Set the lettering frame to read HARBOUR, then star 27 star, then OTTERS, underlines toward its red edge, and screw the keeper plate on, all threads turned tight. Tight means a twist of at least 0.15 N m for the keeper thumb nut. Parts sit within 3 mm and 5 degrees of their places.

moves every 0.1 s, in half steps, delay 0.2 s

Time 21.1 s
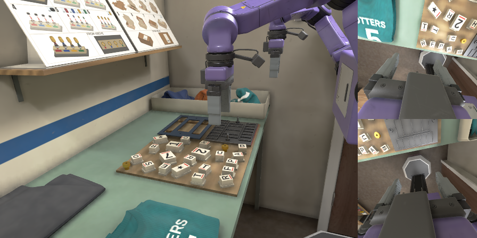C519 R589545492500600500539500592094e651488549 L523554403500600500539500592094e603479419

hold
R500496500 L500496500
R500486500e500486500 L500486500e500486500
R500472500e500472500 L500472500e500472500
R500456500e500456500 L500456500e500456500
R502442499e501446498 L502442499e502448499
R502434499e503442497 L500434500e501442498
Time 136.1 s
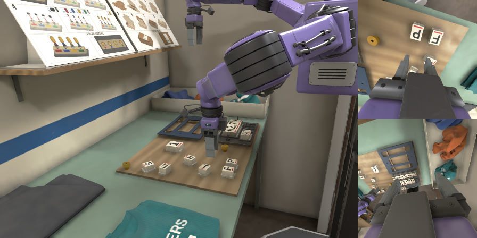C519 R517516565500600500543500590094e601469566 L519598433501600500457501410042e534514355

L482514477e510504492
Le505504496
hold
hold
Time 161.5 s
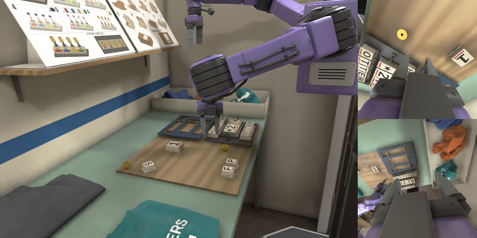C519 R517516565500600500543500590094e601469566 L518597474500600500400500492042e518525391

L350500389500462500500e518484431
L348500389500462500500e517486444
L348500389500462500500e514486458
L356502395499464503500e509490473
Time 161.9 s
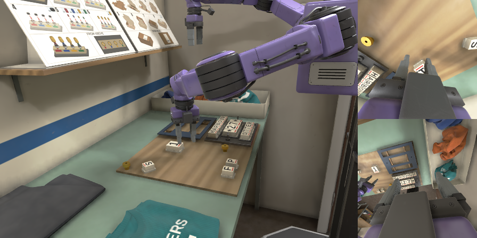C519 R517516565500600500543500590094e601469566 L494597456501600500404501472042e521522379

L371506404499468503500e504496488
L395512423499474503500
L425520443501480502500
L452520465
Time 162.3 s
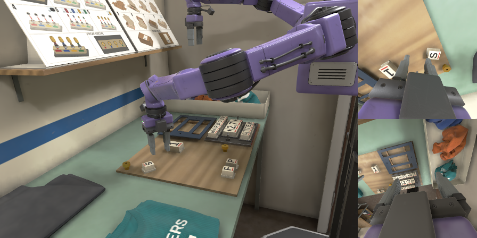C519 R517516565500600500543500590094e601469566 L473598440500600500411500455042e522521376

hold
L491508493
L497502499498498501500
hold
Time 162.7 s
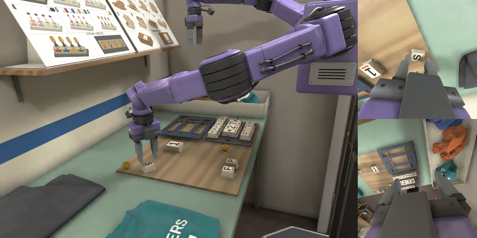C519 R517516565500600500543500590094e601469566 L467600436500600500413500450042e522522377

hold
L500500500500500500500
L500510500
L500528500
L502540499
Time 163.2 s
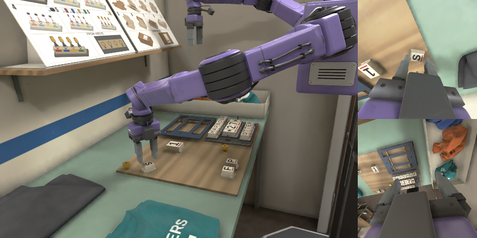C519 R517516565500600500543500590094e601469566 L467600436500600500414500450042e522522377

L501540502
L500530500
hold
L502508499
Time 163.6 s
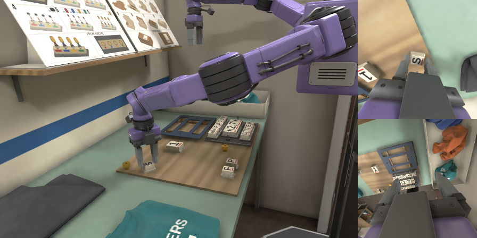C519 R517516565500600500543500590094e601469566 L467606436500600500414500450042e522524379

hold
hold
hold
L500500500500500500482
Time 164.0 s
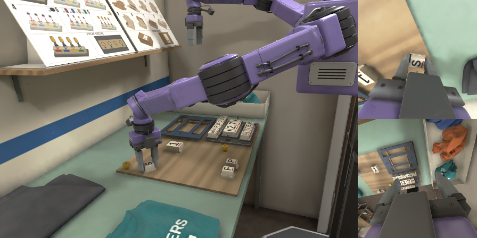C519 R517516565500600500543500590094e601469566 L467607436500600500413500450042e522525379

hold
hold
hold
L500496500
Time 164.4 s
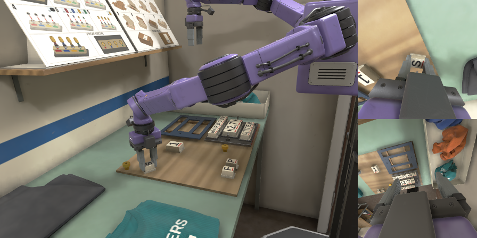C519 R517516565500600500543500590094e601469566 L467607436500600500413500450033e522525379

L500480500
L500460500e502490489
L500444500
L503438501
L510444509500494500500
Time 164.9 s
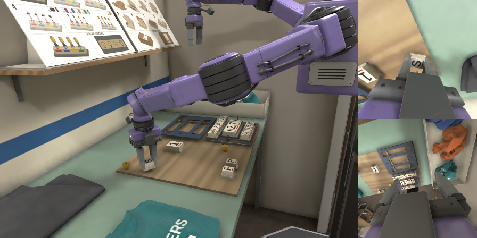C519 R517516565500600500543500590094e601469566 L467603436500600500414500450033e522523377

L522456517500486500500
L546472536500472500500
L572482554500460500500
L600490577499444498500e497498508
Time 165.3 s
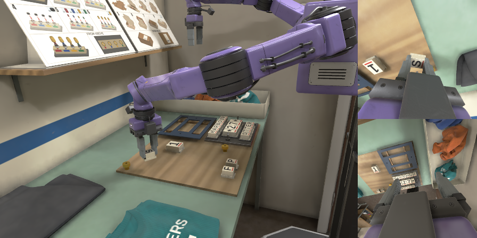C519 R517516565500600500543500590094e601469566 L470595438499600500417500444033e522520375

L621494592499432498500e492500518
L634498603499422498500e488504530
L640500607500418500500e484504543
L640500607502418499500e481504557
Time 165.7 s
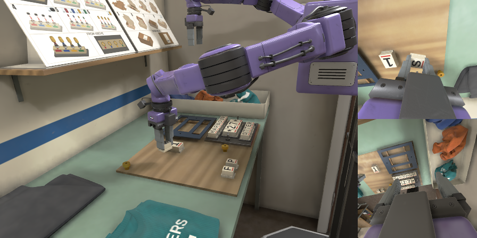C519 R517516565500600500543500590094e601469566 L487594452500600500440499420033e521519378

L642500606502418499500e479502573
L642498608502418499500e479502583
L642498608499418498500e480502598
L642500606499416498500e484502609
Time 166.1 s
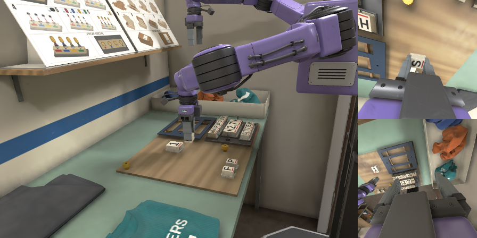C519 R517516565500600500543500590094e601469566 L509594469499600500481500402033e518520388

L640500607502416499500e490500619
L642500606502416499500e498498629
L642500608502418499500e508498636
L642498608500418500500e521502642
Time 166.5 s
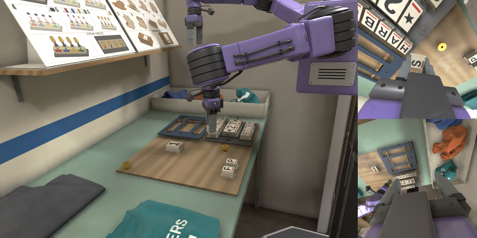C519 R517516565500600500543500590094e601469566 L531594486500600500526500403033e516520406

L642498606500418500500e533498646
L642498608502418499500e545496644
L639500605502418499500e559496642
L627502597502424499500e567500629
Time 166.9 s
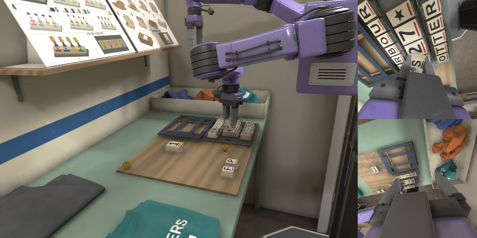C519 R517516565500600500543500590094e601469566 L554594503500600499565500424033e520520429

L612504583502434499500e565498608
L585510564502450499500e557506581
L558512544502466499500
L531510525502480499500
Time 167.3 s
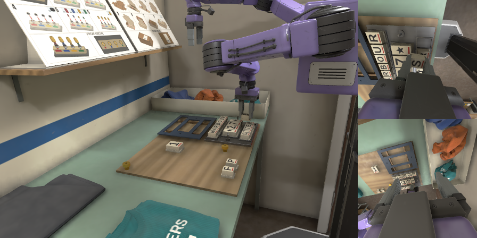C519 R517516565500600500543500590094e601469566 L572595517500600500588500453033e530519448

L515506511
hold
hold
hold
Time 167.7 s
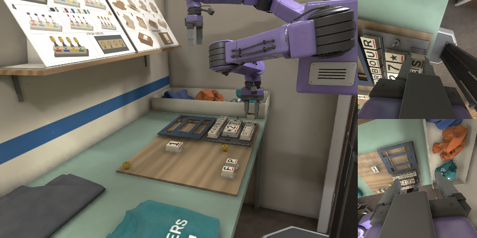C519 R517516565500600500543500590094e601469566 L576596520500600500592500461033e533520451

L500516500
L500532500
L499540498
L499538498e506522500
L500532500e506522500
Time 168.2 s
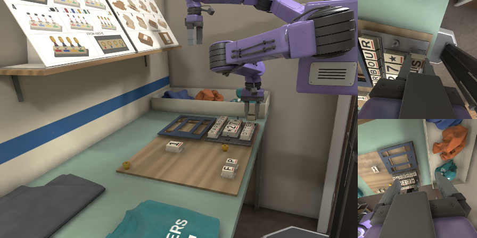C519 R517516565500600500543500590094e601469566 L576599520500600500592500461033e534522452

L500524500e506520500
L500516500
hold
hold
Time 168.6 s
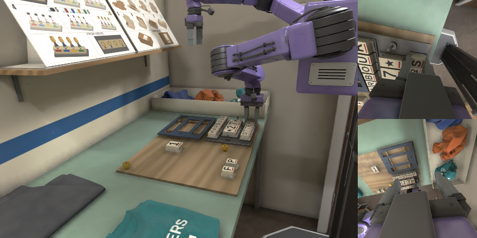C519 R517516565500600500543500590094e601469566 L576604520500600500592500461033e535525452

hold
R500508500500500500460 L500502500500500500510
R500518500498500501460 L500498500500500500509
R500538500498500501460 L500478500
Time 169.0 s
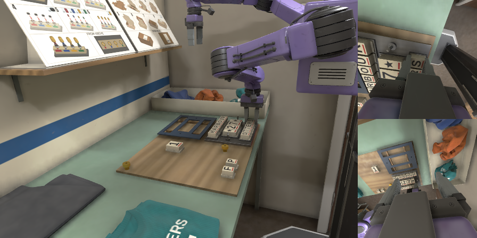C519 R517516565500600500543500590092e601469566 L576605520500600500592500461043e535525452

R502558499498498501460e503526520 L497456499
R503580497498498501460 L488452496500504500500
R503596497496498501478 L474460493500512500500
R503608497 L447474484500528500500
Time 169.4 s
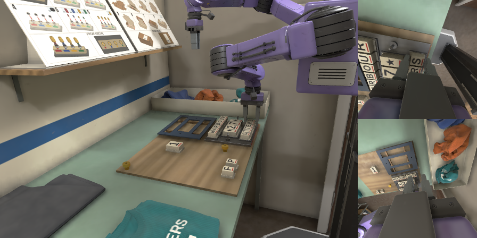C519 R517524565500600499542501591012e601472568 L576600520500600501592500461042e533522451

R503612497496498501500e504546526 L420484475502542499500e459500443
R503614497496498501500 L388490464504558499500e450512421
R503614497494498502500 L363496456504570499500e446512405
R504614499 L348498451504580500500e450514399
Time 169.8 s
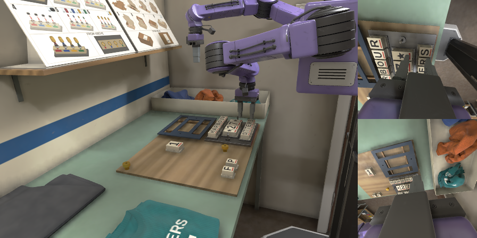C519 R518541565499600497541503591000e602479572 L565596517501600501583500444042e527521444

R504614499497498503500 L344500451506582500500e458514396
R504614499497498503500 L341500450507584502500e467514403
R504614499495498504500 L341500450507584502500e474510411
R503614497 L339500449506584504500e482510419
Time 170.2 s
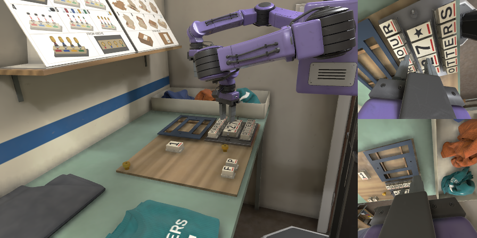C519 R518560565498600495541505591000e601487575 L541596510502600504551502414042e520523428

R503614497495498504500 L341500450506584504500e488512430
R503614497 L341500450507584506500e492512441
R504612499496498501500 L343500449508584505500e496512450
R504604499496498501500 L355502453508576505500
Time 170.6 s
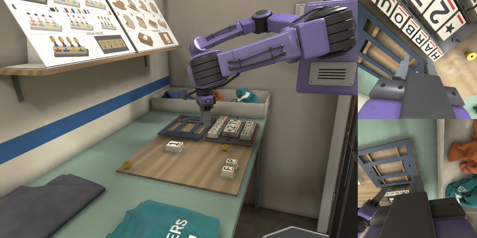C519 R519578564497600492539508592000e599496576 L516596502503600507507506400042e518525416

R504592499 L375504458506566504500
R504572499 L405504470506550504500
R502552499499500503500 L436506480503536503500
R502530499 L465504488
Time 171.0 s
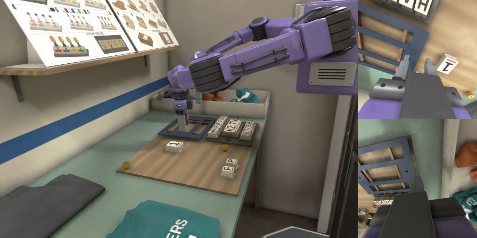C519 R519593564497600491539510592000e597503575 L495596495504600509470510405042e517526412

L483502494
hold
hold
hold
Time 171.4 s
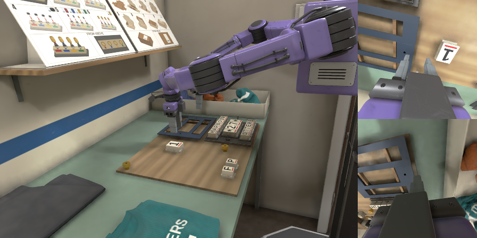C519 R519597564496599490539511592000e597505575 L490597494505599509462510408042e518526412

hold
L500500500501500502460
L502500499501500502460
L502500499500500500464
hold
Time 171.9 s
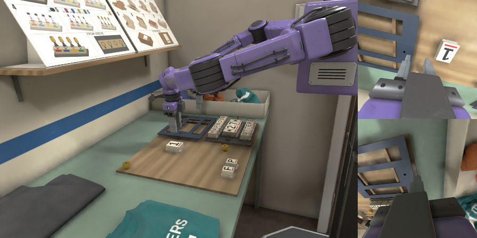C519 R519597564496599490539511592000e597505575 L490597494504599510461510408005e517526411

R500512500 L501512502
R501534497 L501532504e507520508
R500552496 L501552504e511528513
R500562494 L501560504e514534514
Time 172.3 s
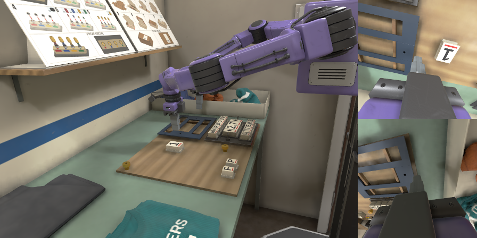C519 R519599564496599490539510592000e596506575 L490599494504599509462510408000e518527412

R499554496 L501556504e513528512
R499544496 L501544504e509520512
R499530496 L501530504
R496516491 L504516509
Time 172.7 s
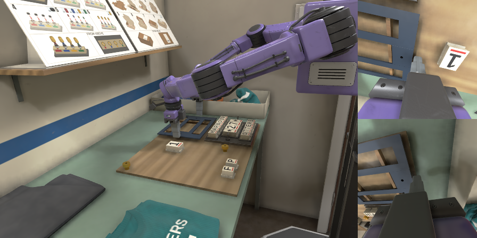C519 R519608563496599490539511592000e594511573 L490608494505599509462510408000e520532414

R496508489 L504506511
R495502487 L504502511
L504500509
hold
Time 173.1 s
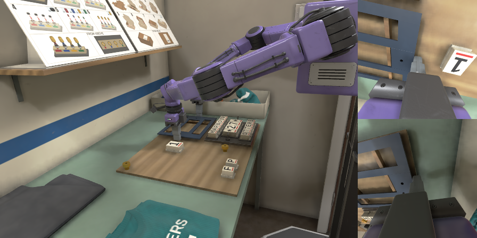C519 R519610562496599490539510592000e593512572 L491610496504599509462510408000e520533416

hold
R498500494
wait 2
R498492494 L504494505
R498484494 L503484503
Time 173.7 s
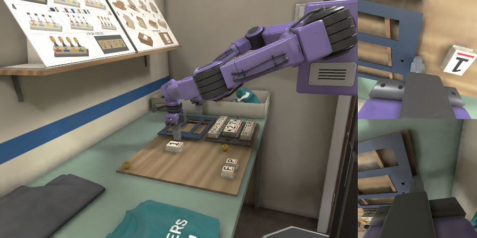C519 R519610562496600491539510592000e593512571 L491610496504600509461510408000e520532417

R498472494 L503472503
R500462494 L504460505
R500454494e508480510 L504454505
R502454493 L506454504
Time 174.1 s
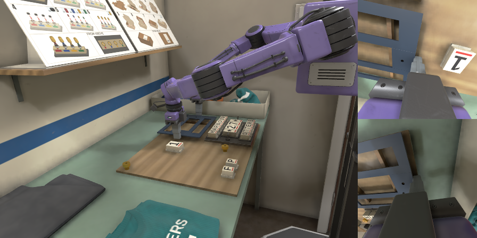C519 R518607562496600491539510592000e593510572 L491606496504600509461509408000e519531416

R507460491 L511460500e494488485
R518470486 L524470495502500499500
R540480476 L546482486
R562488467 L568490476
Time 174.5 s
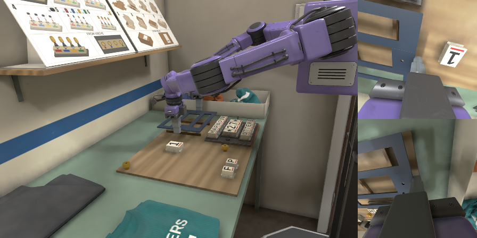C519 R520601561496600491539510592000e596506574 L492600496504600509461509408000e518528414

R590494455e559472537 L594494466e497500437
R610496447e571472539 L614496456e499502432
R621496442e577474539 L627496451e502502428
R626496438e578476534 L632498447e505500434
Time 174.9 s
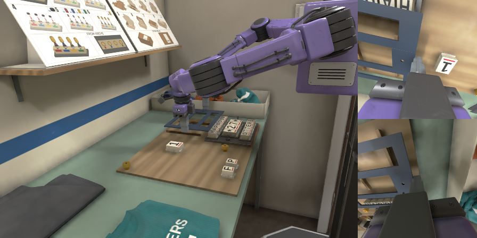C519 R532600556496600492539509592000e604501579 L504599491503600509461510408000e518528405

R628498438e576482531 L634498446e506500442
R628498438e575486527 L632498447e508502448
R617498442e571492522 L621498453e508504458
R603498450e560500516 L606498459
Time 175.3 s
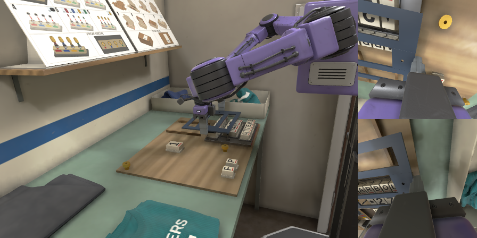C519 R551599548496600492539509592000e616498584 L524599482503600509461510408000e518528395

R577500460 L582502468
R553502471 L559502480
R529502480 L534502489
hold
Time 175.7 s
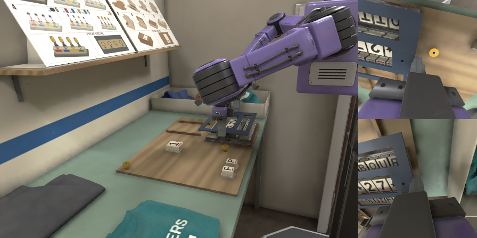C519 R565599542496600491539510592000e624498587 L538599476503600509461510408000e519528391

L509500501
hold
hold
R500498496
hold
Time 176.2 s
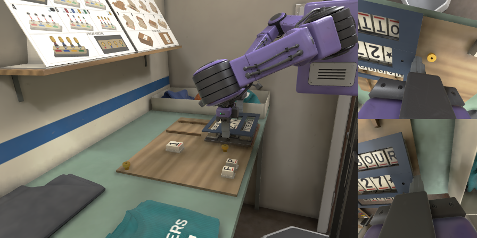C519 R567600541496600491539510592000e625498587 L540600475504600509461509408000e519528390

R500502496 L504500505
R500504496 L506504504
R500510496 L506508504
R500512496 L503512503
R500514496 L503514503
R500518496 L501518504
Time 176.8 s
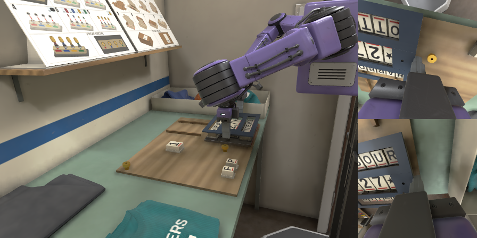C519 R567601541496600491539510592000e625498587 L540601475504600509461510408000e519529390

R500522494 L503520503
R500524494 L503524503
R498524494 L503524503
R499522496 L503522503
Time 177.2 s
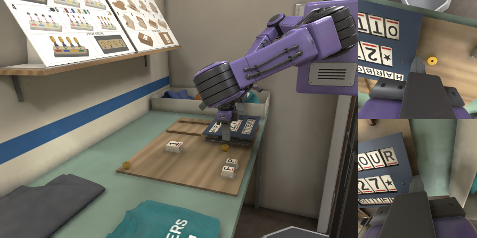C519 R568604541496600491539510592000e623499587 L540604475504600509461510408000e520530391

R499514496 L503514503
hold
hold
hold
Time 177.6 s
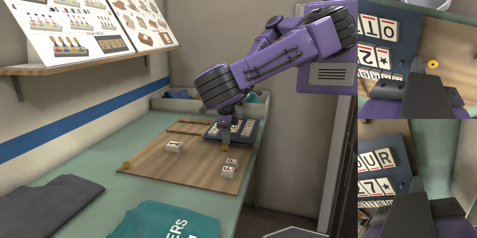C519 R567607541496600491539510592000e621501586 L540607475504600509461510408000e520531391

R500500500 L500500500
R501498504 L499498496
R505490507 L497490493e503500486
R505476507 L496476491
R505456507e534490506 L499456492
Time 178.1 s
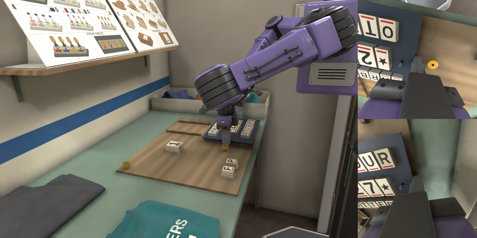C519 R568608541496599491539510592000e622501587 L540607475504599509461510408000e520531390

R502442506e539482506 L498444494
R501452504 L501452497
L499472498
hold
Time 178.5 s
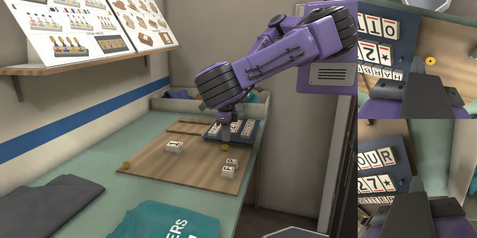C519 R568601542495599490539511592000e628498588 L539601474504599510461510408000e520528388

hold
hold
hold
R500470500500500500536 L499486498500492500536
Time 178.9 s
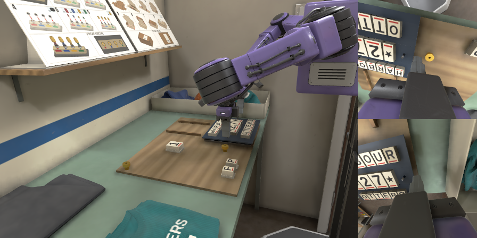C519 R568599542496599490539511592000e628498588 L539598474504599510461510408000e519527388

R498444501500498500500 L499476496500482500500
R492440501501490502500 L496472491497462499500
R484452502501478502500 L497476486495442498500e499488492
R464456505499454503500 L495484481494420496500e500488489
